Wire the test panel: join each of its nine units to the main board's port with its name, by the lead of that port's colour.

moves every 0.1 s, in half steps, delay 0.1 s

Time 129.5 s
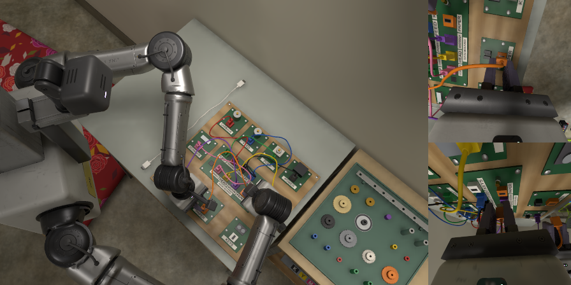C570 R530779311478590539432514429017e499737222 L493779302540589479431514429017e475707388

R500524500 L500526500
R502516500 L500516500
R500508500 L498510500
R498504498 L498504498
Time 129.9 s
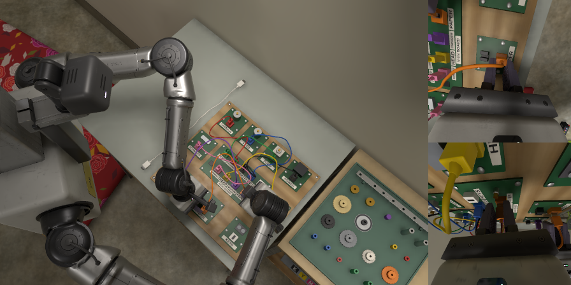C570 R530783311478590539432514429017e499738223 L493783302540589479432514428017e475710387

R496504496496500502500 L496504496498500504500
R496504494492500506500 L496504496496500508500
R496506496490500510500 L498506498492500510500
R500506500488500510500 L500506500488500510500
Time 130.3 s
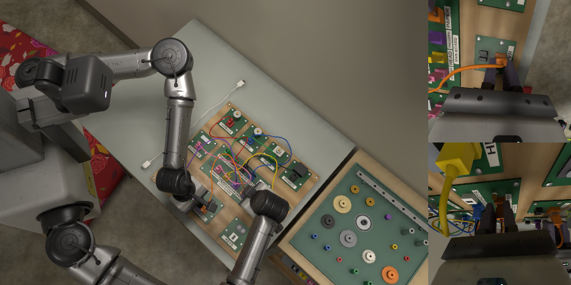C570 R529783311476590537431511428017e499738223 L493783302537590478431511428017e475711388

R502508502488498510500 L502508502488500510500
R502510504488500508500 L502508504490500510500
L502508502
hold
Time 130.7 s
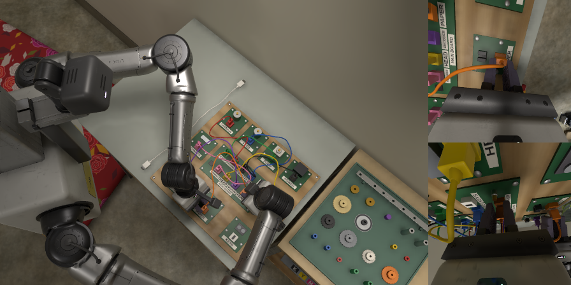C570 R530784311469590530431501428017e501738227 L493784302531590470431500428017e475714392

hold
R500514500 L500514502
R500520500 L500520502
R500524500498500500500 L500522502
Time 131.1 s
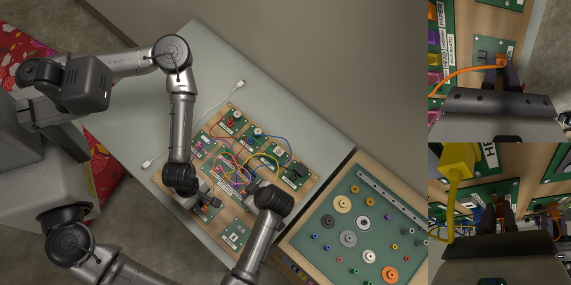C570 R530784311469590530431500428017e502738228 L493785302531590470431500428017e475715393

R500526500 L500520502
R500522500 L500520502
R500518500 L500518502e502504490
R500508500 L500508502e500494494
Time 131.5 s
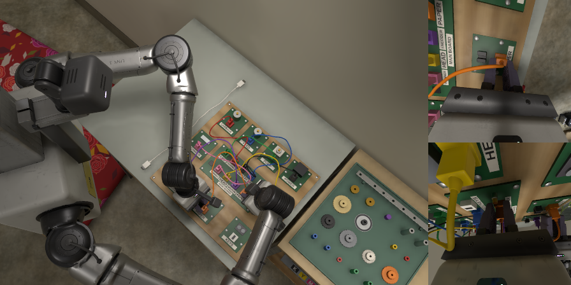C570 R530785311468590530431500427017e502739228 L493785302532590469431500428017e475715393

R500498500e502494502 L500498500
Re502488500
R500496500 L500496502
hold
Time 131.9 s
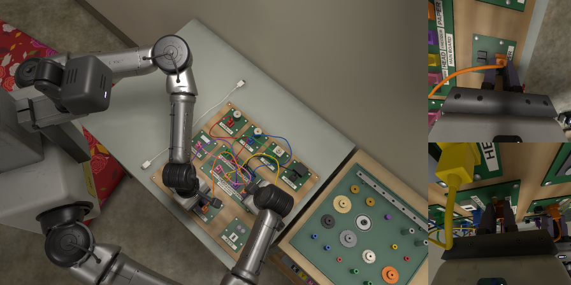C570 R530785311469591529431500428017e502738228 L493785302531590471431500428017e475714392

hold
R500498500500500500510 L500498502500500500510
R500498500500500500508 L500498502500500500504
hold
hold
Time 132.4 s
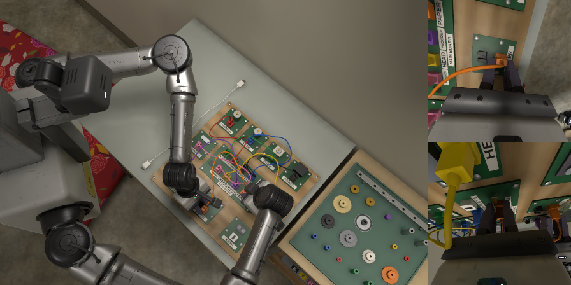C570 R530785311470591529431500428017e502737228 L493785303531590470431500428025e475714393

hold
hold
R502498500 L500498500
R504490498 L496490502
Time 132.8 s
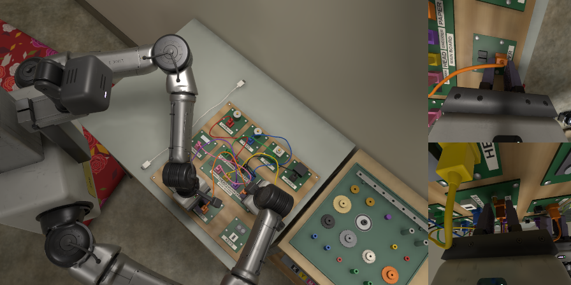C570 R530785311470591529431500428025e502737228 L493784303531591471431500428021e475714393

R508478494 L492478506
R512458488498496498500 L488458512502496502500
R516438488496492494500 L484438516504492506500
R516422498492484488500 L482420514510484512500
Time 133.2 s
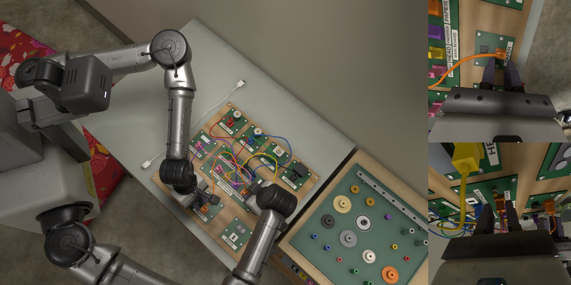C570 R532777309470592527433500426025e502734228 L491776305530591472433500426021e474708395

R512414512486476482500 L482414512514476518500
R505414526483472478500 L482416512517472522500e486432482
R501420540483472476500 L478424515517472524504e486442486
R499432552483472474500 L475432519517472526500
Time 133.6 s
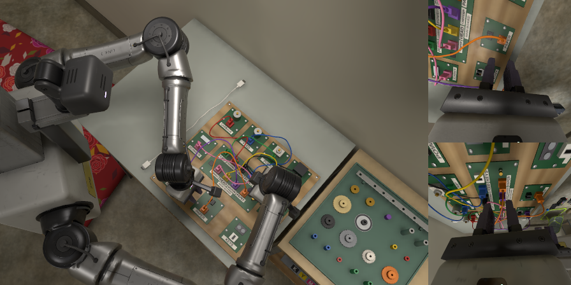C570 R534759314480597513447501415025e506724235 L487759308520597487447500415021e471695393

R498444562485472474500 L471444523515472528500
R498456570487470474500e518458574 L467454527513472528500
R498466578489470474500e514458576 L463464531511472528500
R500476584491472472500 L459472533511472528500
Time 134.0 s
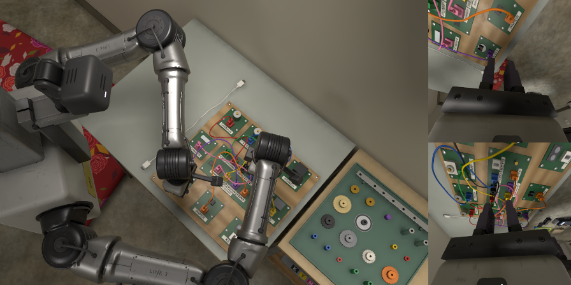C570 R533750325495600502463500407025e509717246 L481750312505600498463500407021e470691393

R502486588493472472500 L455480535509472528500
R503490592493472472500 L451486537507472528500
R503496594495472472500 L451494539505472530500
R505502598497472470500 L451498537505472530500
